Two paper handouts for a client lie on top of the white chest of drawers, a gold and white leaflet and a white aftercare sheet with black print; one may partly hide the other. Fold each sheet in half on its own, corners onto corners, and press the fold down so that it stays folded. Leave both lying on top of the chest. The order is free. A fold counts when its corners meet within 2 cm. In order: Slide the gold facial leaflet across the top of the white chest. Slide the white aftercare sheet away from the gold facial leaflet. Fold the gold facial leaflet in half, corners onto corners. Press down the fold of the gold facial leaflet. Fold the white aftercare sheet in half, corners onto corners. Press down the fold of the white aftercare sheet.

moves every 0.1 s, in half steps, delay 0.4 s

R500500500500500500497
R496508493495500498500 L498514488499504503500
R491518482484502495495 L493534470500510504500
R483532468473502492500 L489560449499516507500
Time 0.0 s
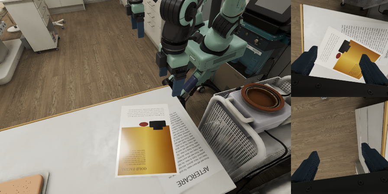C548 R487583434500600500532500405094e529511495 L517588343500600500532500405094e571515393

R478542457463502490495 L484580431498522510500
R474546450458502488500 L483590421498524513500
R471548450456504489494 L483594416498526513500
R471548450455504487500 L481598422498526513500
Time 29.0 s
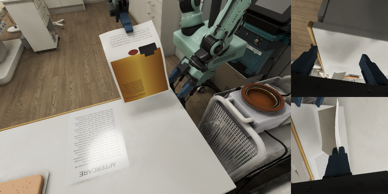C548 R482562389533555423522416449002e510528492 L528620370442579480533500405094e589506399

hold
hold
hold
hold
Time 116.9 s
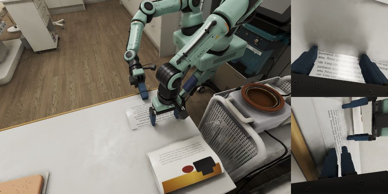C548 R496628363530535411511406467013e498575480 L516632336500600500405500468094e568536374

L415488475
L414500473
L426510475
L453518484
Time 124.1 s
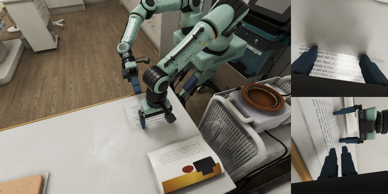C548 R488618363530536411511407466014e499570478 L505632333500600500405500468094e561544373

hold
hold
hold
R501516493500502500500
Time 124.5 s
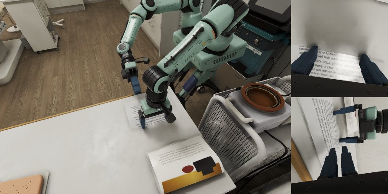C548 R488618363530536411511407466014e500570478 L505632333500600500405500468094e561544373

R502532487500504500500
R503544485
R502544487
R502538490
R501530493
R500522496
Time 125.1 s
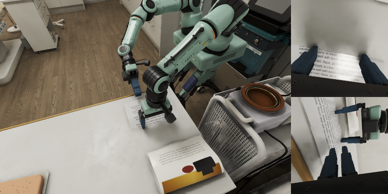C548 R488621362529536411511407466014e500572477 L505632333500600500405500468094e561544373

R499518498
L503512496
L503502496
L503494496
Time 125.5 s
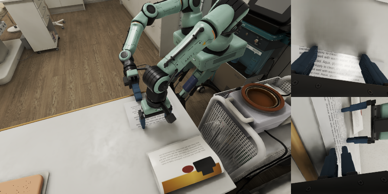C548 R489628360528536411511407466014e501577475 L505632333500600501405500468094e561544373

R499510498 L504488498
L500480500500502500500
L497474504500504500500
L496468505
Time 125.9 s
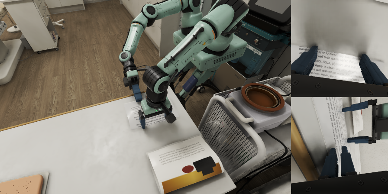C548 R489628360528535411511406467012e501578475 L506632333500600501405500468094e561544373

L495464507
L495462512
L493456517
L493442526
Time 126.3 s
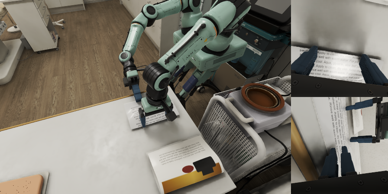C548 R489628360528535411511406467012e501578475 L506628333500600500405500469094e561542374

L492432536
L491426548
L488432558
L484446569
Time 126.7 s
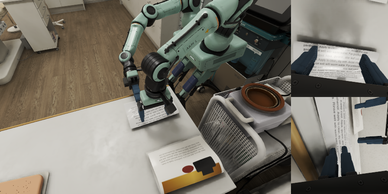C548 R489628360528535411511406467012e501578475 L505621335500600500405500470094e562538376

L481462576
L483476575
L485484566
L491492543500500500500
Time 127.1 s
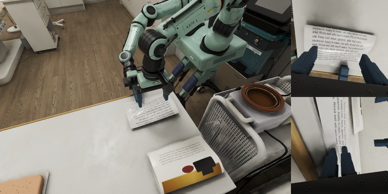C548 R489628360528535411511406467012e501578475 L503608344500600500405500470094e564530381

L495496521
hold
hold
hold
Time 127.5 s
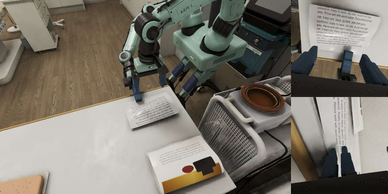C548 R489628360528535411511406467012e501578475 L500604357500600500405500470094e565524386

R500508500
R500504500
R500502500
R501500497
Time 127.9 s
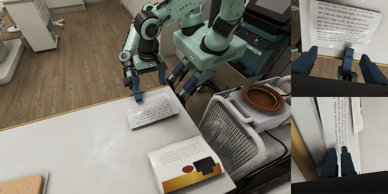C548 R489628360528535411511406467012e501578475 L500603359500600500405500470094e565522387

R501498497
R502496495
R502494495
R502492495
R502492495
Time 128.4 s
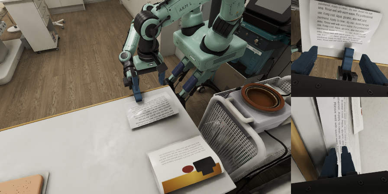C548 R489628360528535411511406466013e501578475 L500603358500600500405500470094e565523387

R502492495
R501490497
R501488497
R500486500
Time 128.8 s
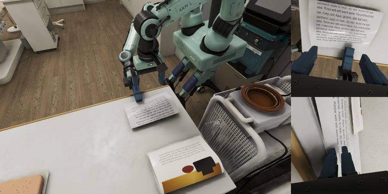C548 R489627359528536411511407466014e502577474 L500603358500600500405500470094e565523387

R500486500
R500482504
R497474511500500500510
R492464531
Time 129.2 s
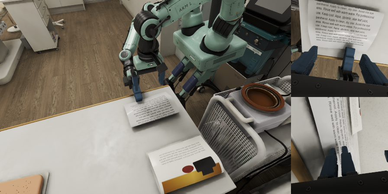C548 R489625358528536411511407466014e502576474 L500603358500600500405500470094e565523387

R487456557500500500531
R481450584
R480450603500500500515
R479458610
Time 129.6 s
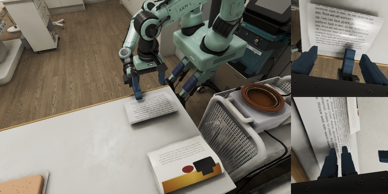C548 R489622359528536411511407466014e501574475 L500603358500600500405500470094e565523387

R482468604
R489482569
R495492534
hold
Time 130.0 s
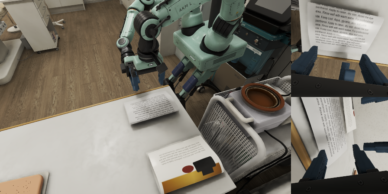C548 R486614372527536411511407466060e495564488 L500603358500600500405500470094e565523387

hold
hold
hold
hold
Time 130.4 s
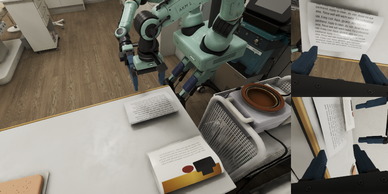C548 R483610386528536411511407466060e492557501 L500603358500600500405500470094e565523387

hold
R501500502
hold
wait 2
R499488528500500500517 L514484506500498500500
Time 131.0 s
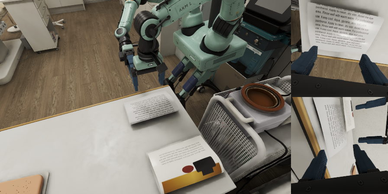C548 R483610386528536411511407466060e492557501 L500603358500600500405500470094e565523387

R498476556500500500534 L529466512500496500500
R497464576 L549444520500494500500
R499466575 L557434522500494500500
R500476552 L556436520500492500500
L547446516
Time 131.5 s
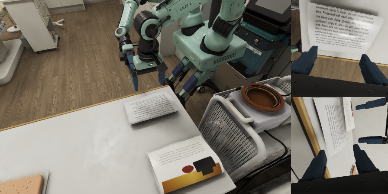C548 R483609388528536411511407466084e492555506 L501602359500600500405500469094e567520388

L531468511
hold
hold
L500500500
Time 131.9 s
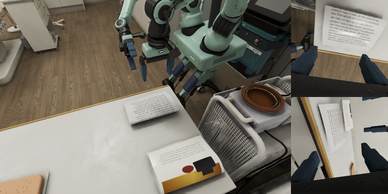C548 R483604399527536411511407466094e492550514 L509592362500600500406500466094e574514392

hold
hold
R498500501
hold
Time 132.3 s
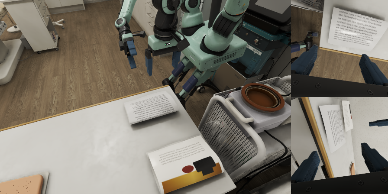C548 R483603400528536411511407466094e492550515 L513588364500600500406500465094e578511395

L498498501
R500500500
hold
hold
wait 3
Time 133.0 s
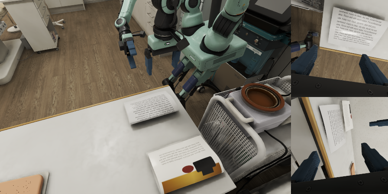C548 R483603400528536411511407466094e492550515 L513588364500600500406500465094e578511395

hold
hold
hold
hold
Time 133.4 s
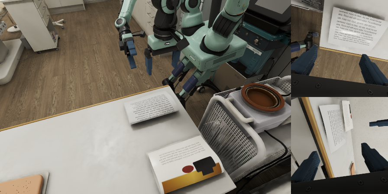C548 R483603400528536411511407466094e492550515 L513588364500600500406500465094e578511395

hold
hold
hold
hold
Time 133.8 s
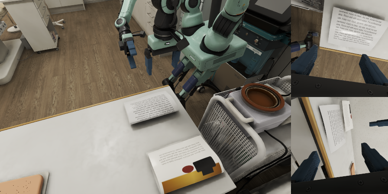C548 R483603400528536411511407466094e492550515 L513588364500600500406500465094e578511395

done
